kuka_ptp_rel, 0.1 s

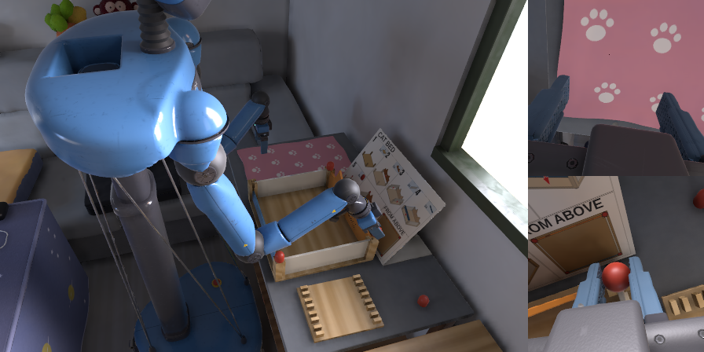R joints -4 11 110 -8 -86 12, 602 -211 157, 57 -10 -82, -17 -99 0, 28. L joints 35 4 112 0 -115 -35, 378 427 80, 0 0 -100, 0 -100 0, 94. Torso joints 656. Base. Camera 55 -867 1082, 19 72 -67, 97 -25 0

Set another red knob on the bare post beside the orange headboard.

R: PTP_REL {A1 -0.13, A2 -0.28, A3 0.08, A4 -0.08, A5 0.20, A6 0.14}
R: GRIP(0.0)
L: PTP_REL {A1 0.05, A2 -0.02, A3 0.02, A4 0.02, A5 0.00, A6 -0.04}
